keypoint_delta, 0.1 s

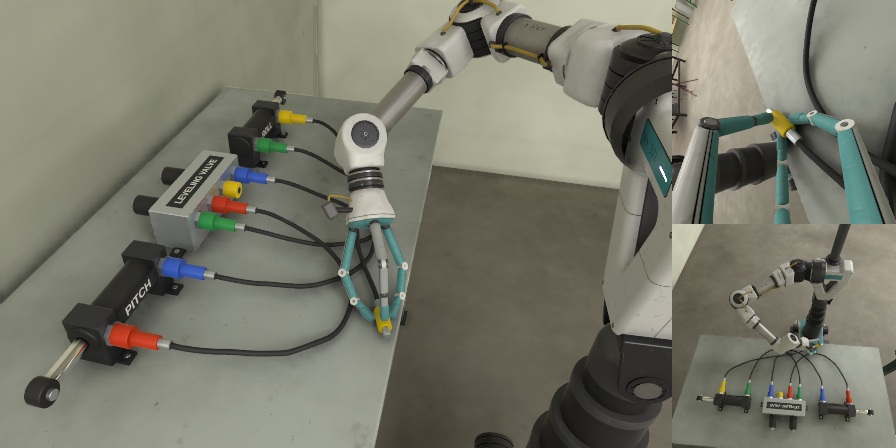R 74 629 579, 11 70 -71, -10 72 69, 25, tips 0 -24 199, 15 6 199, -16 6 199. Base. Camera 644, 0 61 79, 100 0 0

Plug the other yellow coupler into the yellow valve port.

R500502499499515515503484485t500525491i468484485m530486486 B500500500
